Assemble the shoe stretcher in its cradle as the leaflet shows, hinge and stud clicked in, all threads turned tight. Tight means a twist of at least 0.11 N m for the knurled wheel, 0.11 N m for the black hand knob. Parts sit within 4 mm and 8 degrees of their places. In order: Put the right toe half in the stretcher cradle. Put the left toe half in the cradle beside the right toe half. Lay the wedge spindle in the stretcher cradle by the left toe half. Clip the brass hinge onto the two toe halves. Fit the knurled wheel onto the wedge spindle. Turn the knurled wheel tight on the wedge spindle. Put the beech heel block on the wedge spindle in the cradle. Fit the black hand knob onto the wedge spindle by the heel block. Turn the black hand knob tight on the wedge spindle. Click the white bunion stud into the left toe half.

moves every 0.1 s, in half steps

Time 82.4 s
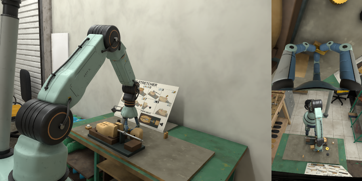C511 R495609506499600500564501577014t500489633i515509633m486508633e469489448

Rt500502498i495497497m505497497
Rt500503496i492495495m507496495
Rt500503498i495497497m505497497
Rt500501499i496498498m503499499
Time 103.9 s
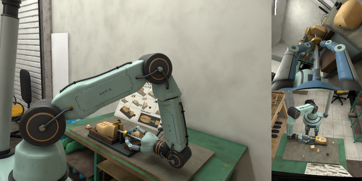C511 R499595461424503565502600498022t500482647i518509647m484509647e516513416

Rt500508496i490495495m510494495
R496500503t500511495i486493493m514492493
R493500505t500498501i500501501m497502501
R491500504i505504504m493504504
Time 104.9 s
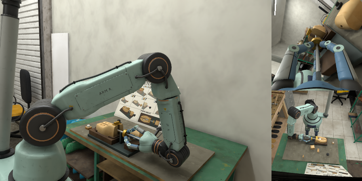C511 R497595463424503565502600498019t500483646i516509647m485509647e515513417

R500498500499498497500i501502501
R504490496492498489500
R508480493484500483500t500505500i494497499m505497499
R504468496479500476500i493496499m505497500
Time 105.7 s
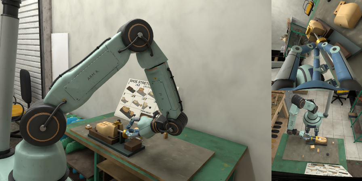C511 R497587461432545558534590471003t500490647i508504647m491505647e496486414

R480478499468498462500t500505500i496498500m505497500
R477486502470498462500t500505500
R473492504472500466500t500503498i495497497m504498497
R472496506476500472500t500505497i493496496m507496496
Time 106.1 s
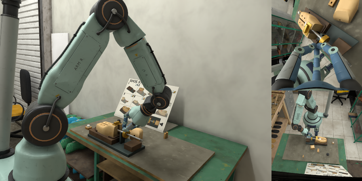C511 R492585461448573544556568453000t500492648i507504648m493504648e475472412

R478498504481500479500t500505497i492495496
R490498502490500488500i493496497
R497498501
R500500500
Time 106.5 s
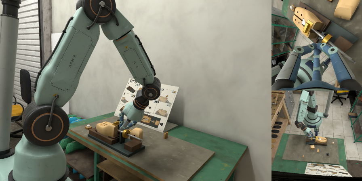C511 R489585461456582537562558447000t500492647i506503648m493503647e468469411

hold
R500506500
R499518502500498500500
R504526506m506497497
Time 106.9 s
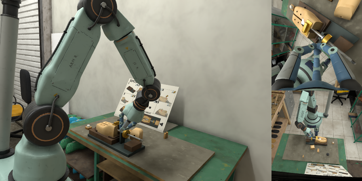C511 R489587462455582537562558448000t500492647i506503648m493503647e469469412

R513512515
R518496522
R521498529i495498497
R525504530t500505497m506497496
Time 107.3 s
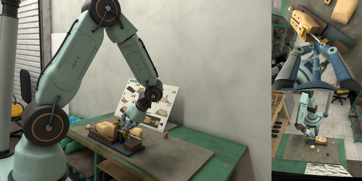C511 R492587465455581537563558448000t500491647i504502646m492503648e472471414

R524510532i497499498
R518512527
R507492513t500505497m505500498
R491478491
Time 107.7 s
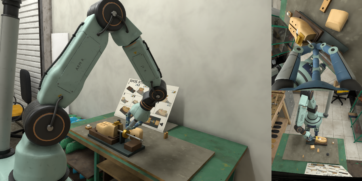C511 R496588470455582536562558448000t500491647i505503647m493502646e474473417

R465480458t500504498m505499498
R453498443
R470518465
R496526496
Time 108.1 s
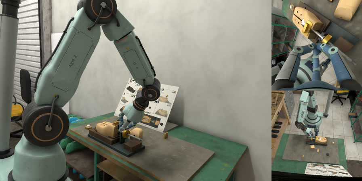C511 R489587461456582537563558448000t500491647i505504647m493502647e469469412

R514512516
R520496523
R521496529
R523502530i498498498
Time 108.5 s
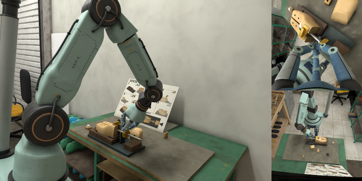C511 R492587465455581537562558448000t500491647i504502646m492501647e472471414

R523510530t500504498
R521510526m506501498
R509494513i496498498
R492478494
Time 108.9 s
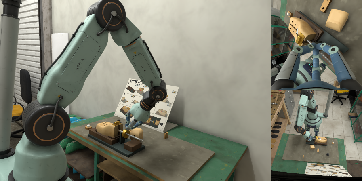C511 R496588470455582537562558448000t500491647i505503646m492501646e474473417

R465480458m504500498
R453498443
R470518465
R497526496t500503498
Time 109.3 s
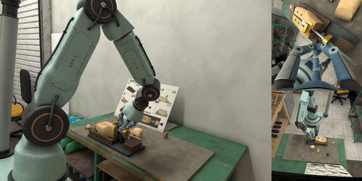C511 R489587462456582537563558448000t500491647i505504646m492502646e469469412

R514512516
R520496523
R522496527i499498499
R523502530
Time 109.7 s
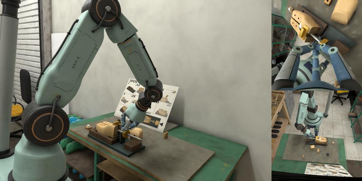C511 R492588465455581537562558448000t500490647i503502645m491501647e472471414

R523510530
R519510525
R509492513
R492478494t500504498
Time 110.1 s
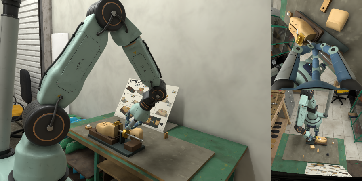C511 R496588470455582537562558448000t500490646i505503646m492501646e474473417

R464482460
R453498443
R470518465
R497526496
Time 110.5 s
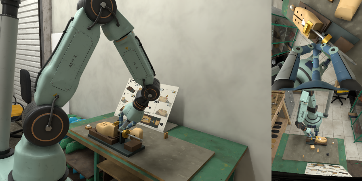C511 R488587462456582537563558448000t500491646i505503646m492501646e469469412

R514512516
R520496523
R522496527m505500498
R523502530i499499499
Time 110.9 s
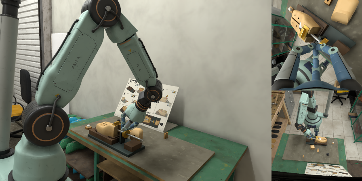C511 R492588466455581537562558448000t500490646i503502645m491501646e472471414

R523510530i499499499m505500498
R521510526
R509492513m504503499
R492480494t500504498
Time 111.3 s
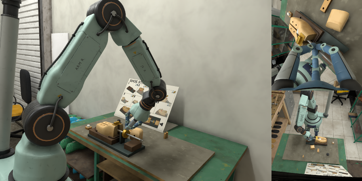C511 R496587470455582537562558448000t500490646i504503645m492500646e474473417

R465482458t500498500i504502501m497505501
R454498441t500499500i502500501m500503501
R470518465
R496526496t500501500
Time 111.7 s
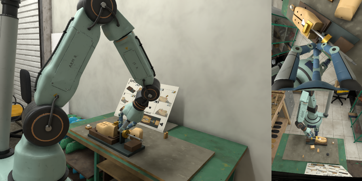C511 R488587462456581537563558448003t500489646i507504646m491504647e469469412

R513512518t500502500i499499500m502500500
R521496526t500502500i499499500m503499500
R520496528t500499500i503502501m501501499
R521502529t500502498i500500499m505498497
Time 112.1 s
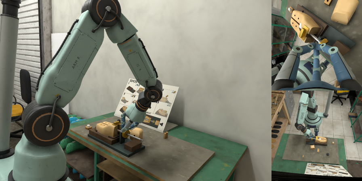C511 R492588466455582537562558448001t500489647i504502645m491504647e472471414

R523510530i499500499
R521510529t500504498i498499499m509499497
R509494518t500502499m505503499
R492478494
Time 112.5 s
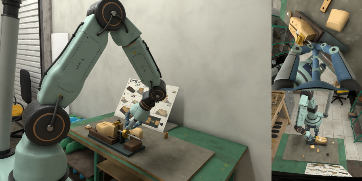C511 R496588471455582536562558448000t500490646i505503645m492501645e474473417

R465482458
R454494441
R470498462
Rt500502499
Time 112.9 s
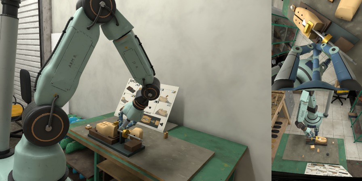C511 R488585462456581537563558448000t500490646i505503645m492502645e467469411

Rm504500499
hold
R500506500t500503499
R499520502i497498499
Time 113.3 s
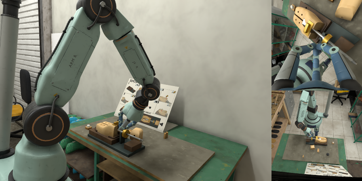C511 R488586462455582537563558448000t500491646i505503645m492502646e468469411

R505526507
R513510518
R517496524m505500498
R521496529
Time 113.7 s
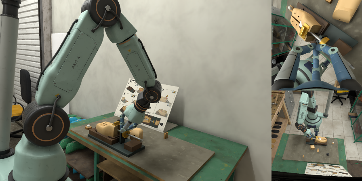C511 R491588464455581537563558448000t500491646i502503644m490502646e471471414

R523502530t500503499i500499500m506500498
R523510530t500503499
R519510525m505502499
R507494513
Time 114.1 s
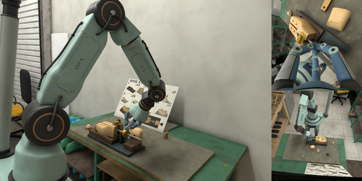C511 R496588470455582537562558448000t500490646i505503646m492499645e475473417

R492478494m504503499
R465480458501500498500
R452498440
R470518462
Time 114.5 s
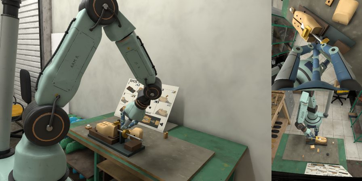C511 R489586463456582537563558448000t500491646i505504646m492502646e468469412

R497526496
R513512518
R519496525
R522496527
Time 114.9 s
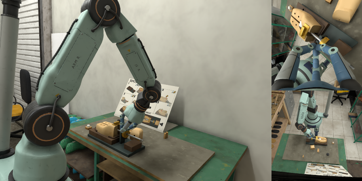C511 R491588465456582537563558448000t500491646i502503644m490502646e471471414

R523502530
R522510531
R518510527m504502499
R509494513i499499499
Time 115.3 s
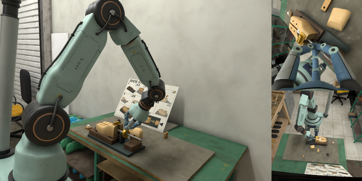C511 R495588470455582537563558448000t500490646i504503646m492499644e474473417

R493480492
R465482458500500500500
R453498443
R470518465
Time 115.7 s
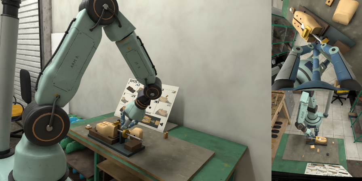C511 R489586463456582537563558448000t500491646i505504646m492502645e469469412

R494526495
R513512515m504501499
R521496524i498498499
R521496529
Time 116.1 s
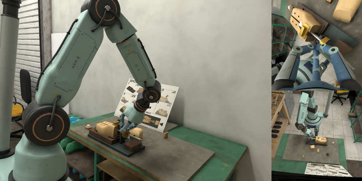C511 R490588465455582536563558448000t500491646i503503644m491502646e471471414

R523502530i500499500
R523510530
R520510528m505502499
R508492515
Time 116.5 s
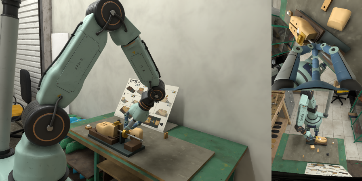C511 R495588470455582536563558448000t500490646i505503645m492500645e474473417

R492478494
R465482458
R454498441
R472518466
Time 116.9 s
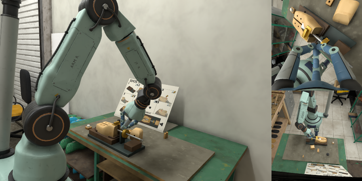C511 R489586463456582537563558448000t500491646i505504646m492502646e468469412

R496526496
R513512515
R520496523
R522496527
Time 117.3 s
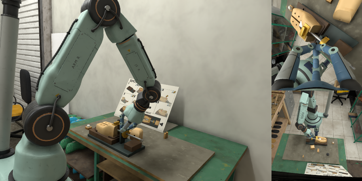C511 R490588465455582536563558448000t500490646i503502644m491502646e471471414

R523502530
R523510530
R521510526m504502499
R508494515
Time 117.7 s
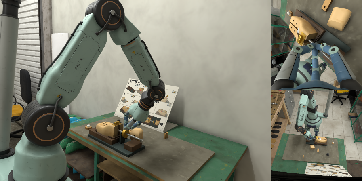C511 R495588470455582536563558448000t500490647i504503645m492499644e474473417

R492480494
R465482458
R454498441
R470518465
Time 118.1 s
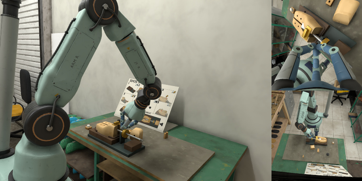C511 R489586463456582537563558448000t500491646i504504646m491502645e468469412

R496526496
R514512516
R521496524t500503499
R520496528
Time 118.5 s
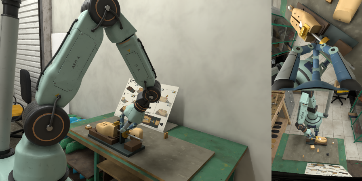C511 R490588465455582536563558448000t500491646i503503644m490502646e471471414

R523500530
R523510530
R521510526
R510494516
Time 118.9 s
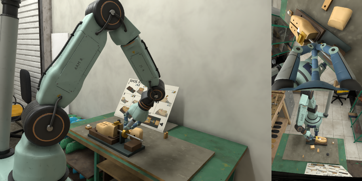C511 R495588470455582536563558448000t500490647i504503645m490498644e474473417

R495480497i499499499
R466482461
R452492440m504501499
R468498462
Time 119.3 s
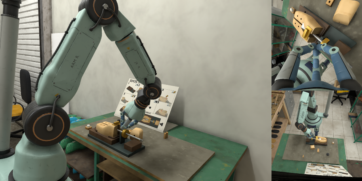C511 R489585463456582537563558448000t500491646i504504645m491502645e468469412

hold
hold
R502502501i498498499
R500506500
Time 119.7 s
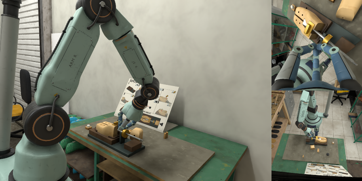C511 R488585462455582537563558448000t500491646i505504645m491502646e467469411

R502518501
R505526507
R514512516i497497499m504500499
R520496523i498498499
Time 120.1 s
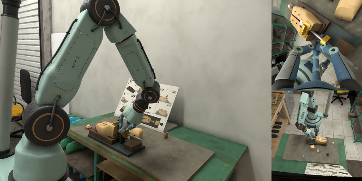C511 R489589463455582536563558448000t500491646i503504645m491502646e470470414

R521496529
R524500532
R523510530
R521510529
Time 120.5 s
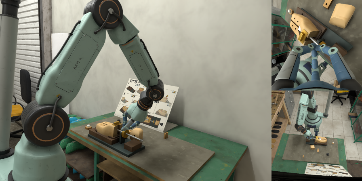C511 R494588468455582536563558448005t500491647i500502643m480500648e473473416

R513494522i503500501m516502496
R497484505
R470486470
R453494443i500498500
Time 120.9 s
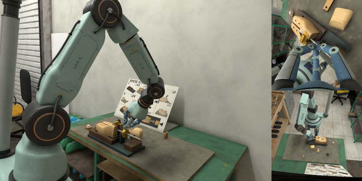C511 R492586468455582536563557448000t500491646i503504645m491503647e471471414

R467498459
R490500488
Ri499498499
R502500501
